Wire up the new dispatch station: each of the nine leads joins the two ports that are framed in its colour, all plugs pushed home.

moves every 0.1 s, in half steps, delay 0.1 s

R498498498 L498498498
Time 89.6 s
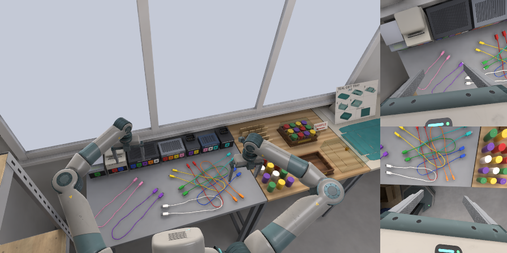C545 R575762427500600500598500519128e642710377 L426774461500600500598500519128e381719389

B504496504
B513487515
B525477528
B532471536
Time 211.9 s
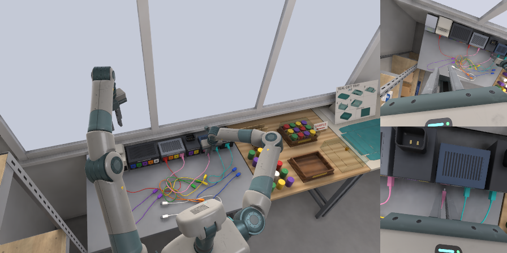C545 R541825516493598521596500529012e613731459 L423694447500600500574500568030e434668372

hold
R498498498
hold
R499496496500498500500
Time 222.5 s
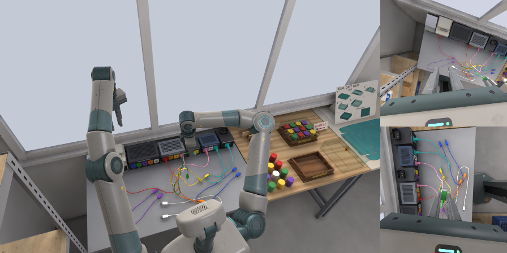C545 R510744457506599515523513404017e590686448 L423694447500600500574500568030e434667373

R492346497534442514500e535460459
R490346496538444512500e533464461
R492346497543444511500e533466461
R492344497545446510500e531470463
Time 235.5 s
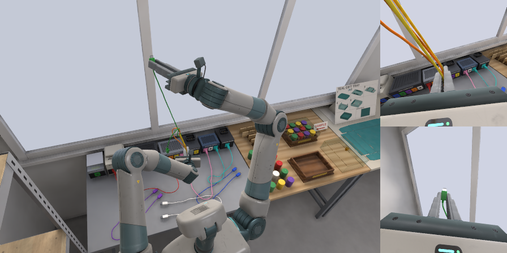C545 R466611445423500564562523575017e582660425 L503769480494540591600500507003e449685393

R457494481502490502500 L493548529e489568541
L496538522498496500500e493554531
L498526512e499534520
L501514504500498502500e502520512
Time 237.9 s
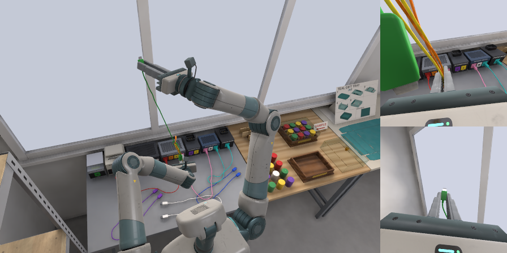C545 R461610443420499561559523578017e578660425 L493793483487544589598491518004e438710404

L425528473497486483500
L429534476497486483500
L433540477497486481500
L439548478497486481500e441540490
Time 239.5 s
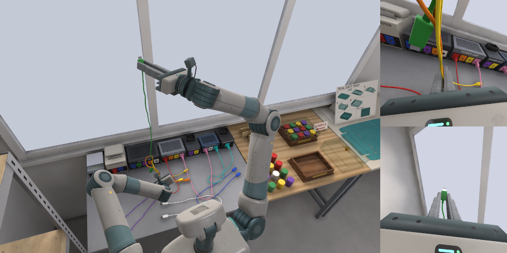C545 R461610443420499561559523578017e578660425 L463819473483552584584463540004e409734398

hold
hold
hold
hold
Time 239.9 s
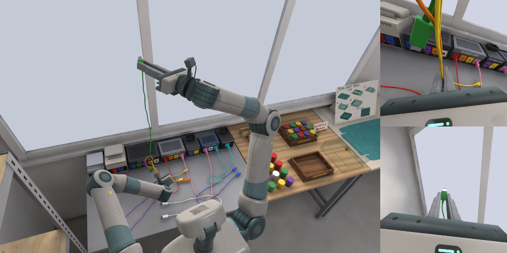C545 R461610443420499561559523578017e578660425 L463819473483552584584463540004e409734398

R493494495 L495500495498494498500
R485488495502498502500 L491502494494490497500
R469476493502496502500 L481504491491480492500
R457466493503494505500 L473506489488472490500e506496503
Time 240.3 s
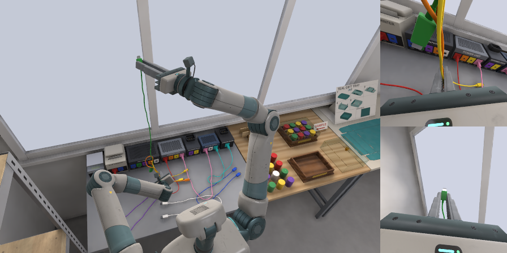C545 R458608443420498560558523578017e576660425 L462820472479554581580462546004e409734398

R449458491503494505500 L468510487484466485500e506498503
R444454493505494507500 L466512486484464485500
R445454491505494507500 L466512486485464483500
R444454493505494507500 L466512484487462482500
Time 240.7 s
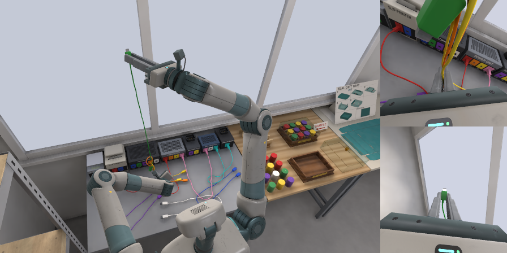C545 R450602442418496557555523580017e569658423 L457822470469563571566461564004e410734398

R445452491505494507500 L464512486489462480500
R445448491505494509500 L464516484489462480500
R447444489506492511500 L464520484491464480500
R447440487506492511500 L466524484491464478500
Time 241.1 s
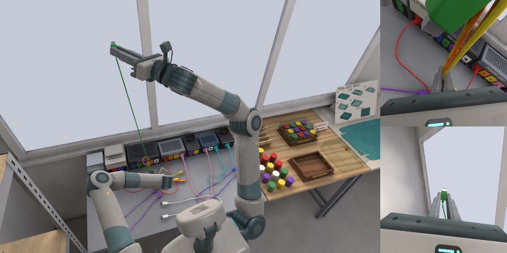C545 R439596441416494554551523583017e558656420 L450822468462572558544459580004e408735397

R449438488506492513500 L464528486494464477500
R449436488506494513500 L464530486496464477500
R449436488506494513500 L466530486499464480500
R453438488508494513500 L468532487499466480500
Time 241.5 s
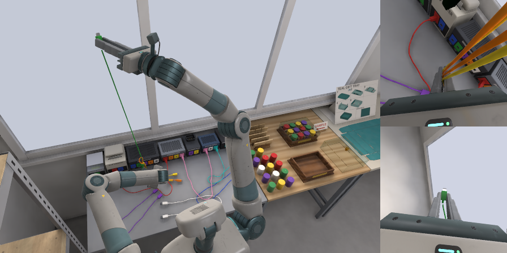C545 R428586440414489549546523586017e544655413 L443825465461580545516458589004e402739394

R463456492 L475522490501474484500
R477466494505496509500 L483518491502482490500
L493518495
R503478494503498509500 L499518496500496498500
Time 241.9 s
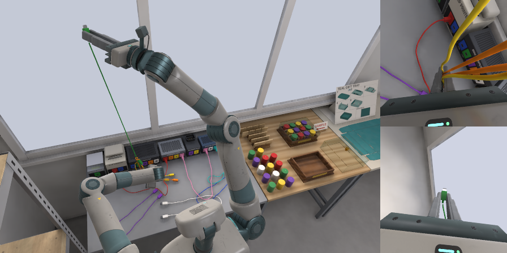C545 R422583440413487548544522587017e536656409 L439826464461583541501456590004e400741393

hold
hold
hold
hold
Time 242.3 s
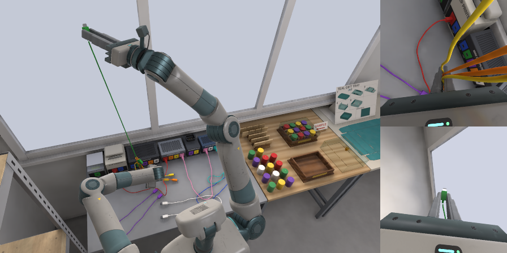C545 R422582440413486547544523587017e536656409 L439826464461583540500457590004e399741392

hold
hold
hold
hold
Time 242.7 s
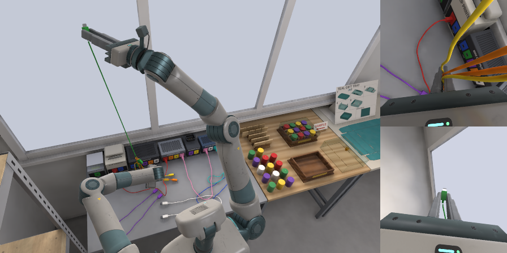C545 R422582440413486547544523587017e536656409 L439826464461583540500457590004e399741392

hold
hold
hold
hold
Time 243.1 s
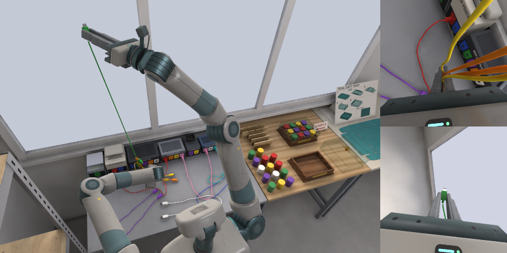C545 R422582440413486547544523587017e536656409 L439826464461583540500457590004e399741392

hold
R503494494
R503506494501498504500
R505526495500496502500
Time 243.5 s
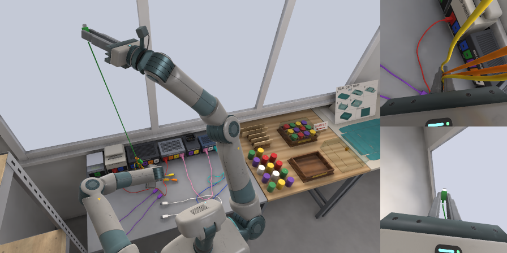C545 R422582439413485547544523587017e536656409 L439826464461583540500457590004e399741392

R505546497
R498564498498494500500
R493574495499494496500
R485580491497494493500
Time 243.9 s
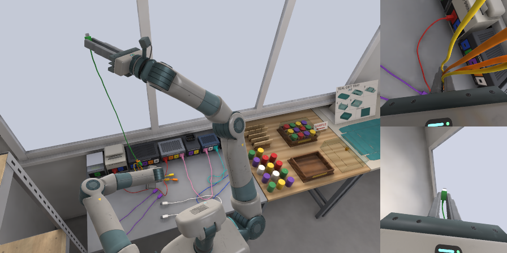C545 R422591439412485545541523588017e542658417 L439828464461583540500457590004e399742392

R480578487497494493500
R475574482497494493500
R471570481497494493500
R469564479497494493500
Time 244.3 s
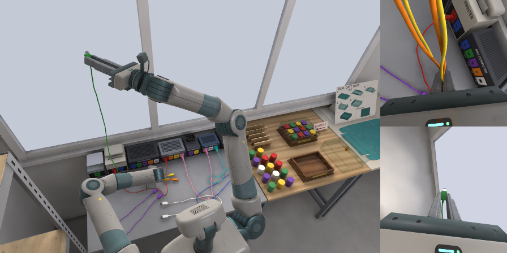C545 R418605437410489542539523589017e546662424 L439828464461583540500456590004e399742392

R469560481
R477546482499496496500
R484532487e495510505
hold
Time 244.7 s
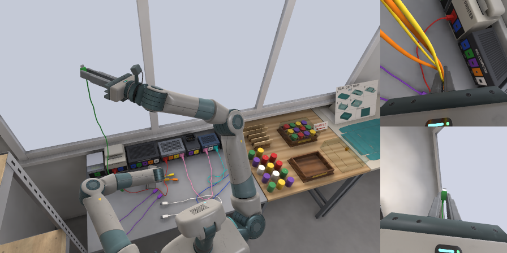C545 R413615434409492540537523590017e544664427 L439828464461583540500456590004e399742392

hold
R503498494
hold
hold
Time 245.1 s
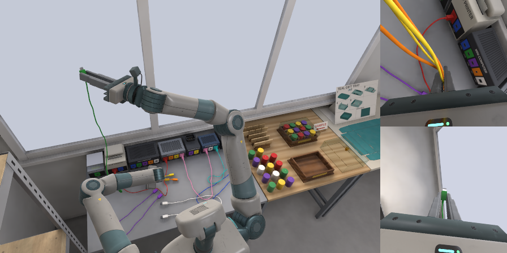C545 R412616434408492539537523590017e544664426 L439828464461583540500456590004e399742392

hold
hold
R504498499
hold
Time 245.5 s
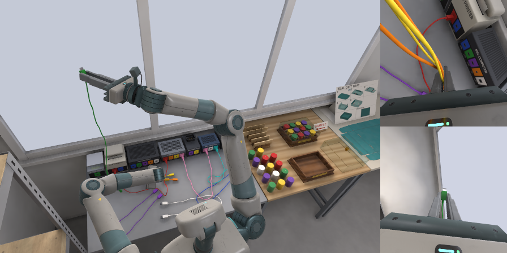C545 R412616433408492539537523590017e544664426 L439828464461583540500456590004e399742392

R504498499
hold
hold
hold
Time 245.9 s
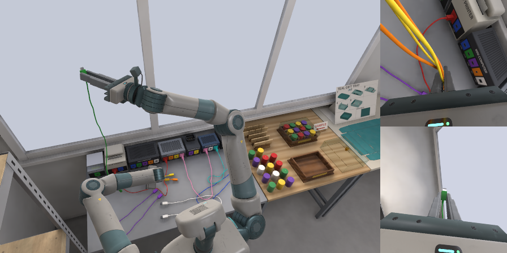C545 R412616434408492539537523590017e545664427 L439828464461583540500456590004e399743392

hold
L500498500500500500526
hold
hold
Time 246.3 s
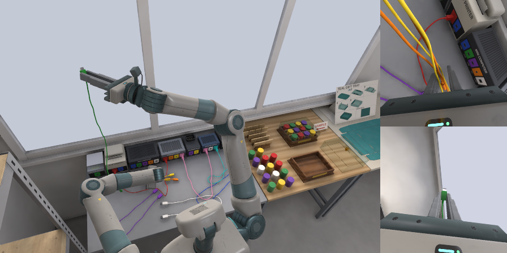C545 R412616434408492539537523590017e545664427 L439828464461583540500456590030e399743392

L502498498
R502498498 L503496496
R502496502 L505492495
R502494511500502500500 L508482491
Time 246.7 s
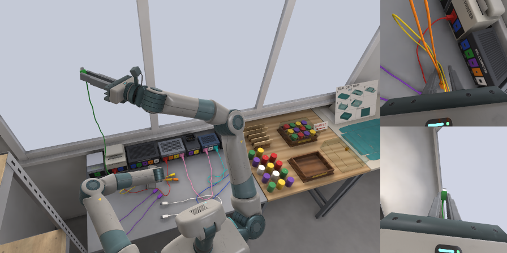C545 R412616434408492539537523590017e545664427 L439828464461583540500457590030e399743392

R501490520500504500500 L512472486
R499488528500506500500 L517464481
R499486532500506500500 L520458479
R501486533500508502500 L525448474497502504500e517458507
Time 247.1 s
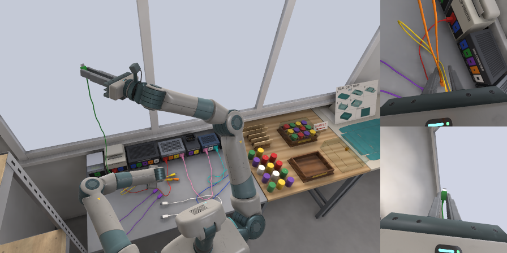C545 R412615438409493541539523589017e544664426 L442823461461583540500456590030e399740392

R501486533500508502500 L530436468492504511500e528448513
R502488527 L533426463487506520500e543438519
R503490519502504500500 L527420458482508525500
R502494511 L517418456479510529500
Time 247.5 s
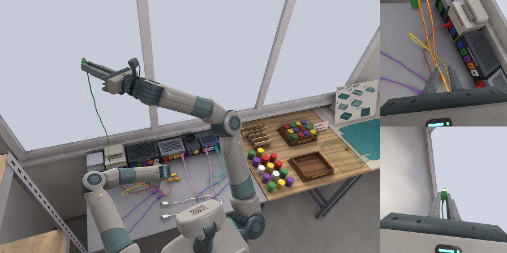C545 R411613444411492545542523588017e542665425 L447812456456582537506462592030e403731394

L503416456479512531500
L491416454480514533500e543416499
L482418452482514534500e544400489
L475418453484516536500e548390482
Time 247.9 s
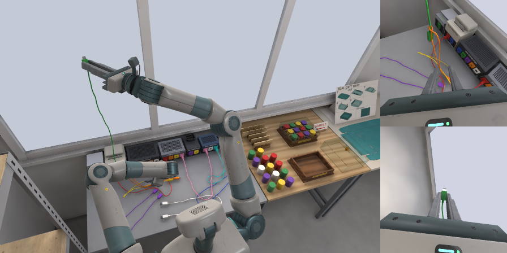C545 R411613445411492546543523587017e541665425 L446795447442575531522478595030e414712395

L475418453484516536500e551392476
L475420455486516534500e543408473
L477424458488516535500e537420472
L478436462491514529500e537430472
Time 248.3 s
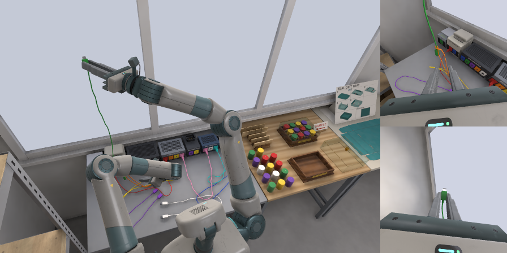C545 R412613445411492546543523587017e541665425 L442781439430564532535493593030e422694390

L485450471492512521500e535440475
L491470480496506513500e525460484
L497484491e513482494
hold
